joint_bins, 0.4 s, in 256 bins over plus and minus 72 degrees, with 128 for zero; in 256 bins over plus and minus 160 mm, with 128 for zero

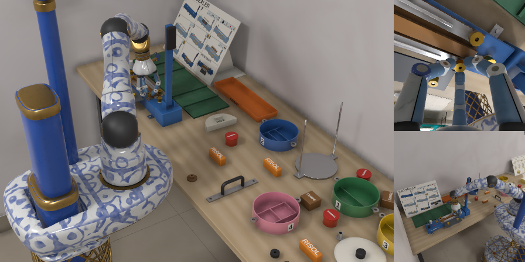R joints -67 53 -17 71 9 63 145, 374 462 76, 3 -12 -99, -5 -99 11, 17, tips 0 -15 147, 15 8 148, -14 9 147. Torso joints 528. Base. Camera -443 -1284 1245, 42 70 -58, 86 -51 0

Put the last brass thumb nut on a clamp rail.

133 126 140 131 113 124 74 43 128 124 128 130 129 128 126 129 128 128 128 128 128
